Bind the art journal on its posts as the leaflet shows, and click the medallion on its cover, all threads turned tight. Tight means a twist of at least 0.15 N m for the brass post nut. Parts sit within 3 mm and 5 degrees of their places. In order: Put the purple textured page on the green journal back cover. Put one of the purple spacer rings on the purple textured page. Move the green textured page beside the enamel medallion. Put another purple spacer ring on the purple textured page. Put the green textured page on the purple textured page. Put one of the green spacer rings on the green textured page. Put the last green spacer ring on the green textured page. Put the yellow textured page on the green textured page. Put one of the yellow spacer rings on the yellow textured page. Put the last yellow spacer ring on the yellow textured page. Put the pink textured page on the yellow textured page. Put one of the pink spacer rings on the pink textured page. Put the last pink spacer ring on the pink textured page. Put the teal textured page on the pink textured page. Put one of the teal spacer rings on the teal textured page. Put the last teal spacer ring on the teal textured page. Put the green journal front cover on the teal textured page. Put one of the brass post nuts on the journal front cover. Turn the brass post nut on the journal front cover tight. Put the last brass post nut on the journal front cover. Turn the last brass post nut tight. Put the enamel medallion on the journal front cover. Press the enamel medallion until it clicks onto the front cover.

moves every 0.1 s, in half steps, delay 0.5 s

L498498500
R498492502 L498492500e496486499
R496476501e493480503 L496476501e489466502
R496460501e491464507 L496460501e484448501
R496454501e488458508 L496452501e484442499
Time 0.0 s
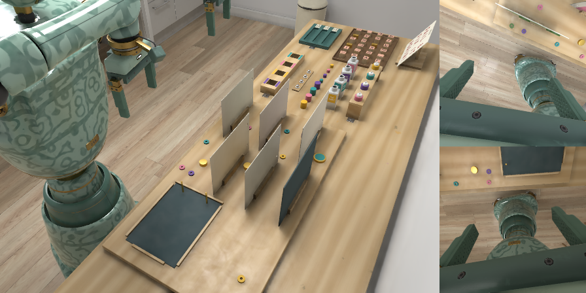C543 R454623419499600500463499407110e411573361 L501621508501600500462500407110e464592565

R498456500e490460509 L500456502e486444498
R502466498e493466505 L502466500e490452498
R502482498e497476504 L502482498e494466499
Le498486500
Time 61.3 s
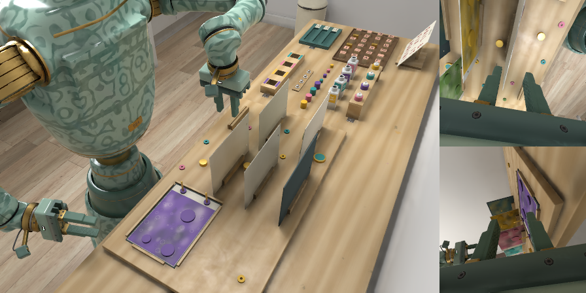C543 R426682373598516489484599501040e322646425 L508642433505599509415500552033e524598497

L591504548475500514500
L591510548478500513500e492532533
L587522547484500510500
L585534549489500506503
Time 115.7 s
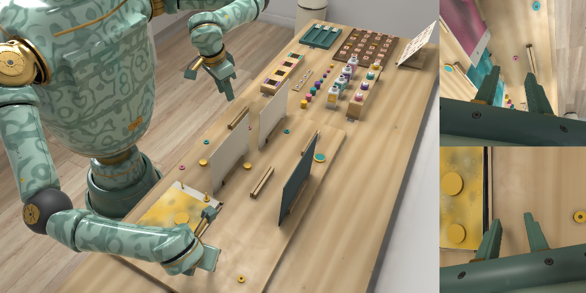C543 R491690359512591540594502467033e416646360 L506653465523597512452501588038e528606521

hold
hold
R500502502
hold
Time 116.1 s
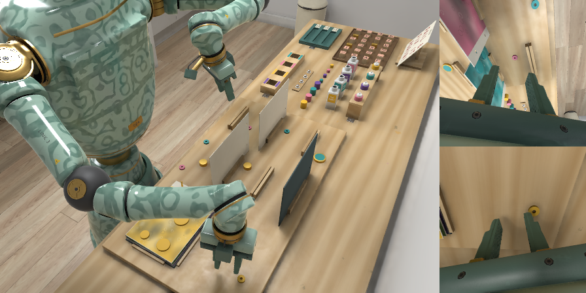C543 R506691350495599486596501472033e437638369 L506653465523596513452500588041e528606521

R502506502
R504528499
R507548495
R505538497
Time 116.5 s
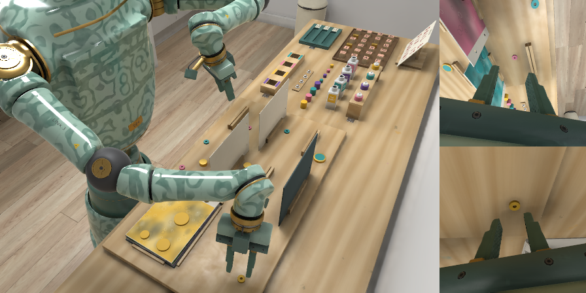C543 R510690348490594467596500472033e444634375 L506653465523596513452500588041e528606522

R502516498
R498506500
R498506500
hold
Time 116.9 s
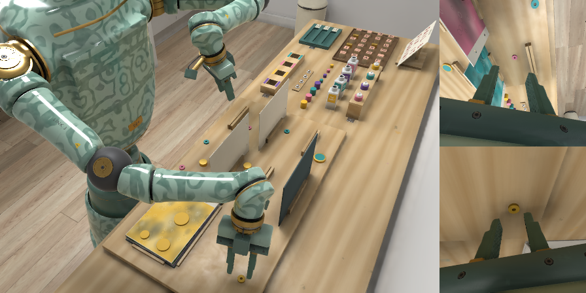C543 R511693348490594468596500472033e445634377 L506653465523596513452500588041e528606522

R498506500500500500480
hold
hold
hold
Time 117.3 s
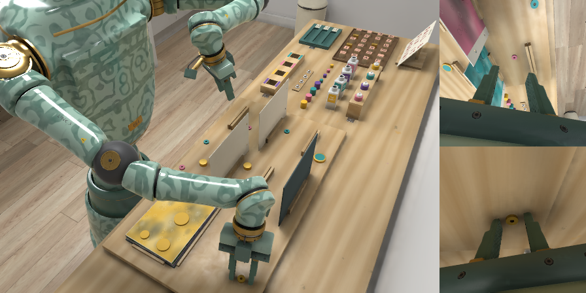C543 R512697347491594467596499472033e447634379 L506653466523596513452500588041e528606522

hold
hold
R489468514502502502500
R483430532502506502500
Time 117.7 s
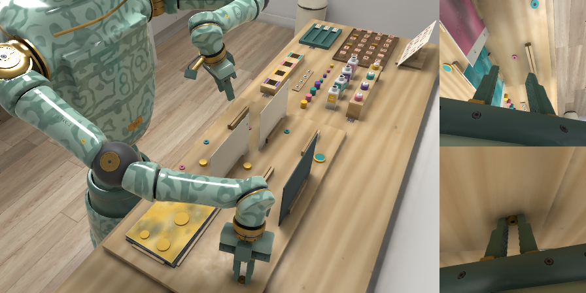C543 R512697347491594467596499472016e447634379 L506653465523596513452500588041e528606522

R476414545500506500500
R472418556500506500500e477512480
R469428564500508500500e482498477
R468438570500508500500e486468463
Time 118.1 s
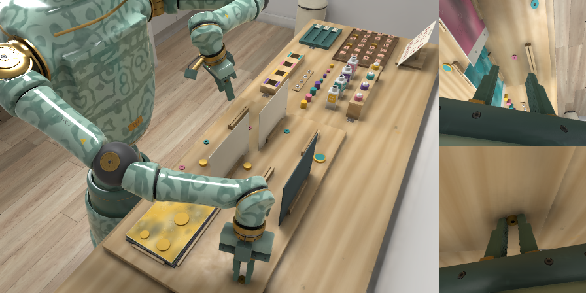C543 R512697347491594467596499472016e447634379 L506653465523596513452500588041e528606522

R463454579500508500500e491440454
R457468586500510502500e495424457
R453484587502510502500e501424468
R453494589502508502500e509438485
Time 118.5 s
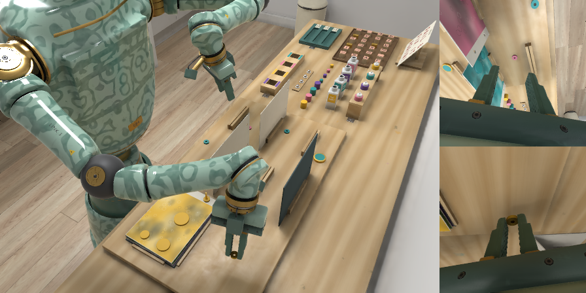C543 R507681357490594468595499468016e441637373 L506653465523597513452500588041e528606522

R452498591502508502500
R452498593502508500500
R454498594502508500500
R454500592502508502500
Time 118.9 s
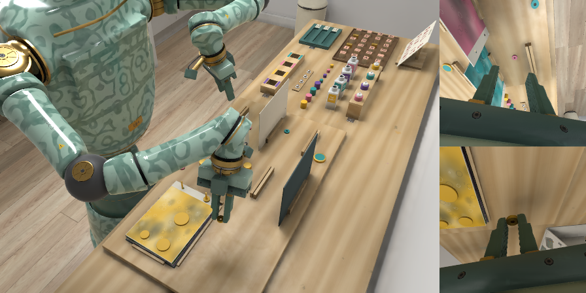C543 R499671374489594468593498463016e438627364 L506653465523596513452500588041e528606522

R454508592502510502500e530494529
R457524586502510500500
R467552565502508500500
R479570541500508500500
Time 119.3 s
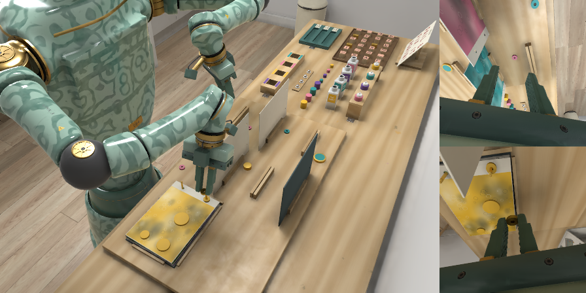C543 R488671393487594468590499457016e441617363 L506653465523596513452500588041e528606522

R489548518
R495516505502502500500
hold
hold
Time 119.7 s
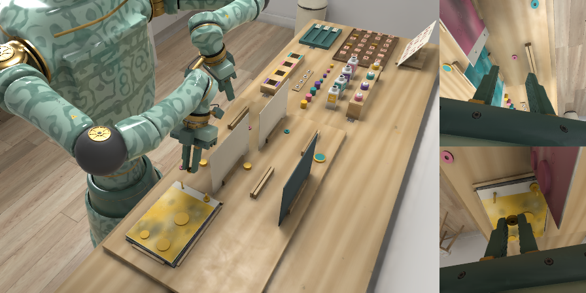C543 R479674413484594470587499451016e447615370 L506653465523596513452500588041e528606522

R493500493
R487502484
R483502479
R485504481
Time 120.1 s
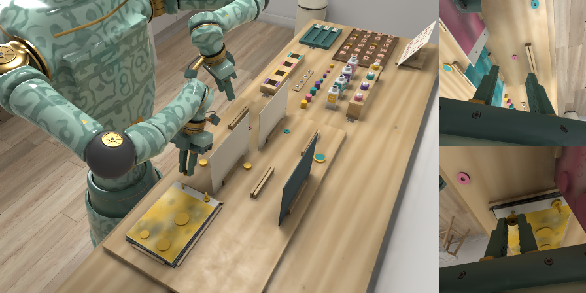C543 R476684418482594471585500448016e448622373 L506653465523596513452500588041e528606522

R492504488e487510492
R496506497
R498508500
R500510500
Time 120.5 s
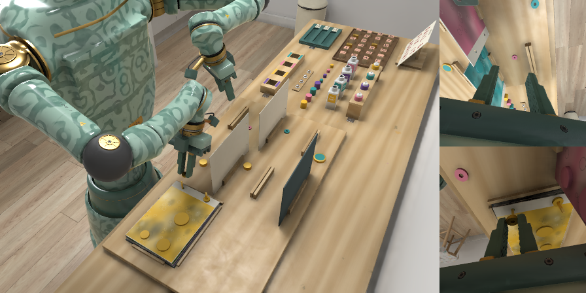C543 R474684416482594471585500448016e446622371 L506653465523597513452500588041e528606522

R500510500
R498508502
hold
R500500500
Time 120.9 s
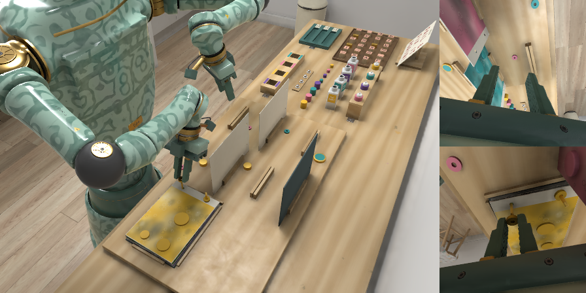C543 R472685414482594471585500448016e444624369 L506653465523596513452500588041e528606522

R500500500
hold
R500502500
R500518500
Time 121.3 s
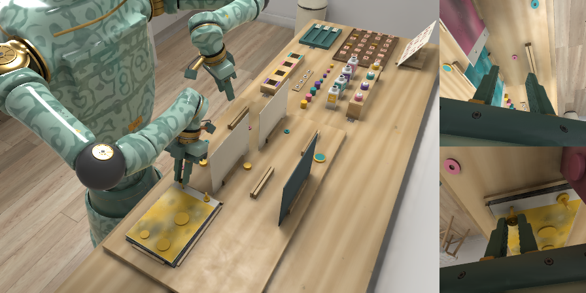C543 R472687414482594471585500448016e443626369 L506653465523596513452500588041e528606522

R498534502
R498528502
R500512500
hold
R498500500500500500512
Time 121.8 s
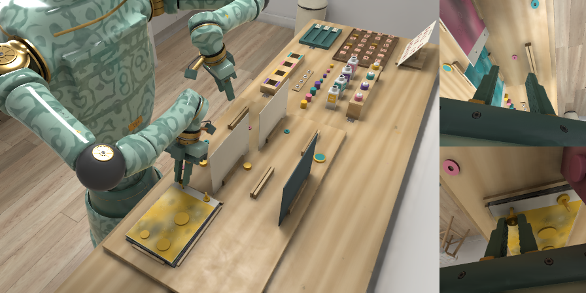C543 R473688413482594471585500448016e443626369 L506653465523596513452500588041e528606522

hold
hold
hold
hold
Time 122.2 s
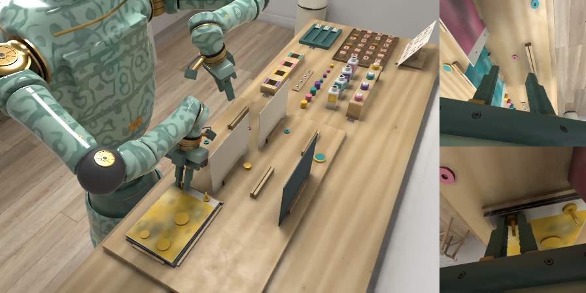C543 R473693414482594471585500448016e442630370 L506653465523596513452500588041e528606522

hold
R498460498513494492500 L510506475483480519500
R497422495529490483505e451482441 L522514451465462539500
R490412488544486477500e411500424 L528516444458456546500
R483416481557482473508e379518421 L528516442456456545500
R480416474561482472500e365522433 L528512440456456543500
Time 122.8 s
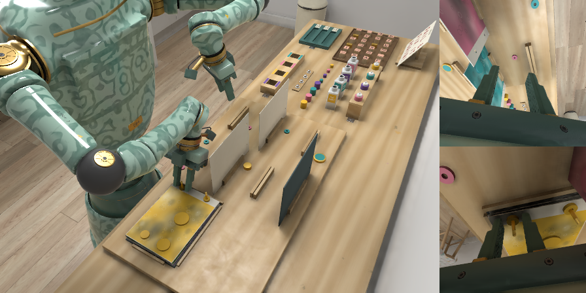C543 R472693413482594471585500448028e442630370 L506653465523596513452500588041e528606522

R478414472563482474503e366518449 L528510442461458540500
R478410474563484474500e372510465 L520506465476472524500
R478408474561490472500 L508502489490490509500
R480406472560506467500
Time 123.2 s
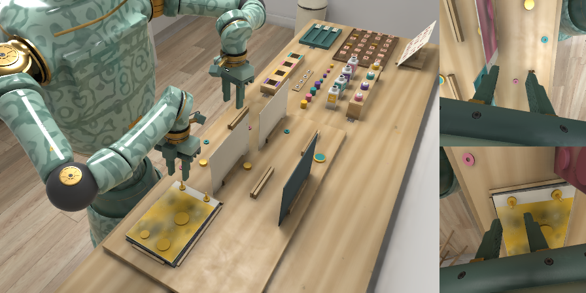C543 R471675411500600502590501457036e424629355 L511656454491599486427503568041e525623530

R483404471559520465500
R483402469557526465500
R484400465556528467500e380478513
R486402465556528467500e393480521
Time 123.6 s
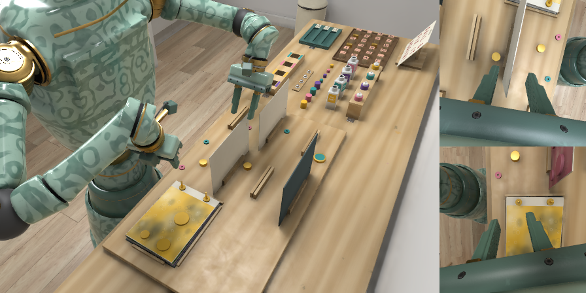C543 R467658406515589542595500468039e403632347 L516658446478591465415499552041e521631533

R487404465554528466500e414500530
R486402463552528466500e438552546
R484402461554528466500e467600563
R487434469538520478500e489584553
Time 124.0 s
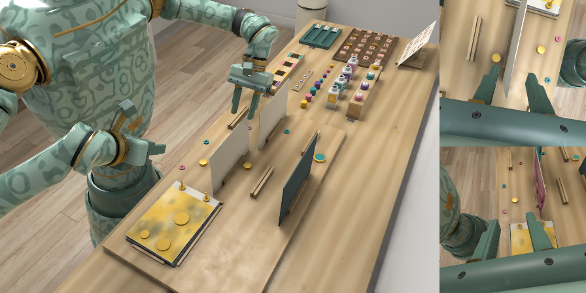C543 R463637399543557570588493453039e375629345 L516658446478591464415499552041e521632534

R492474487516508490500e500538524
Re499512508
hold
hold
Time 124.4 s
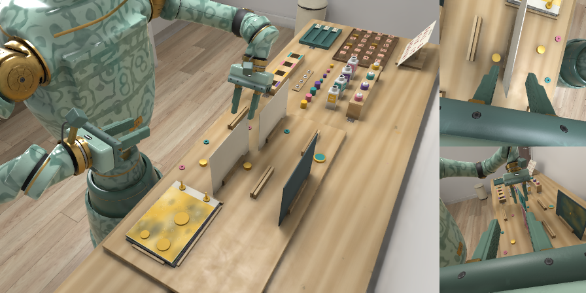C543 R460615391567514573574497433039e356631352 L516658446478591464415499552041e521632534

hold
hold
L498500500
hold
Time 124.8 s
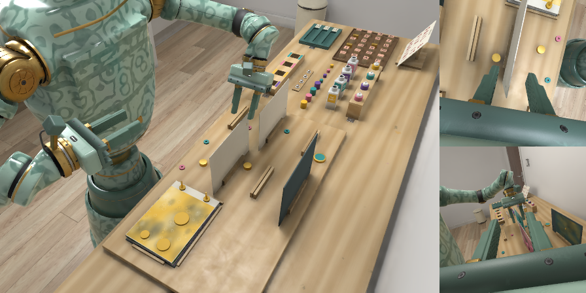C543 R458610388572500570570500428039e355642359 L516658446478591464415499552041e521632534

hold
L498528502
L498552502
L498540502
L500518502498500500460
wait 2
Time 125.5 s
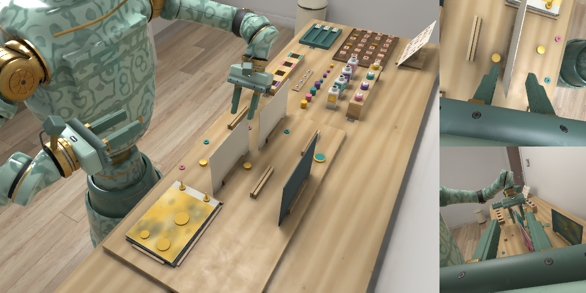C543 R458610388571500570570500429039e355642359 L515658446478591464415499552041e521632534

L498500502
L495498503
L495482503
L496462501
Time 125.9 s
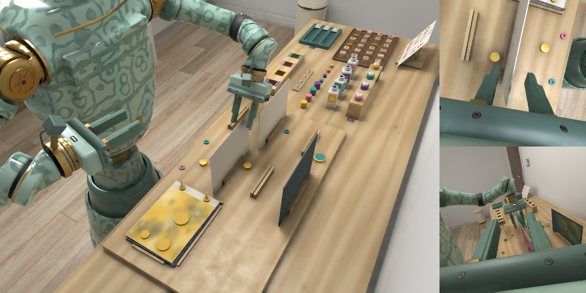C543 R458610388571500570570500429039e355642359 L515666446477590464415500552023e519637535

L496444501
L492434501499500504500
L481444493481500515500e498502512
L468462485461500528500
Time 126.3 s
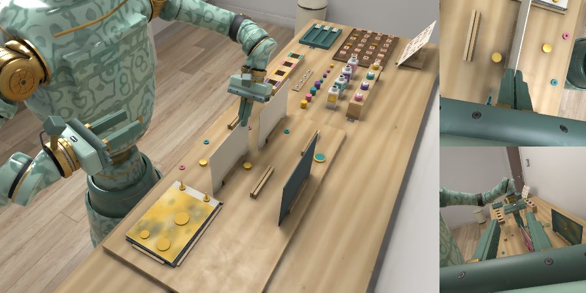C543 R458610388571500570570500429039e355642359 L516666446479590463415501552001e518637535

L461468479450500532500
L457464477448500532500
L454460474450500532500
L452456470450498532500
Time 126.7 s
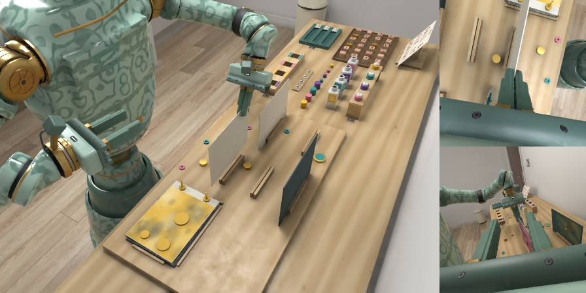C543 R458610388571500570570500429039e355642359 L515655446478590463415501552000e521630534

L453454468448498532500e442576494
L451452467448500530500e434578481
L449448467450500530500e430576468
L455448468454498531500
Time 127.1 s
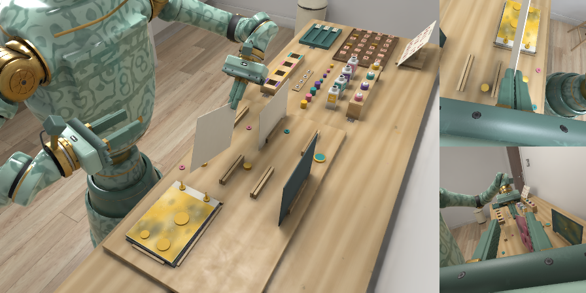C543 R458610388571500570570500429039e355642359 L506646441458562433415500553000e512644542

L473468481470498519500
L491488494
hold
hold
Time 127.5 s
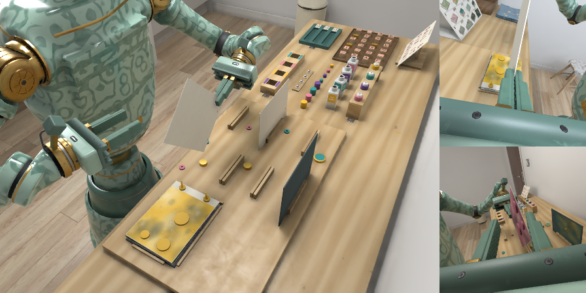C543 R458610388571500570570500429039e355642359 L496637434449526418415500553000e503657540

R520496503500478500500
R537490506500458500489e605498455
R546492518500464500500e613524476
R542496541500480500500e589534501
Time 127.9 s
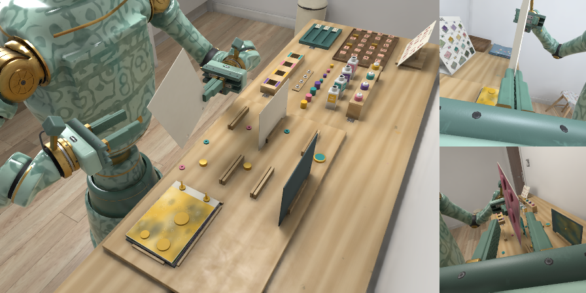C543 R458610388571500570570500429039e355642359 L490630430448500414414500552000e493666535

R526496541
R510496524500500500472
R505500509 L498500500
R502500502 L500500498500500500540
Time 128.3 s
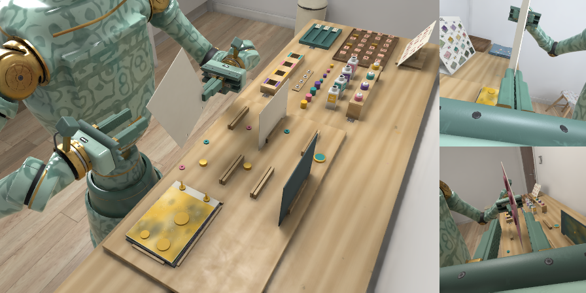C543 R464608389557500582582500443028e372644353 L490630430448500414414500552000e493666535

hold
hold
hold
R498500500 L500500502
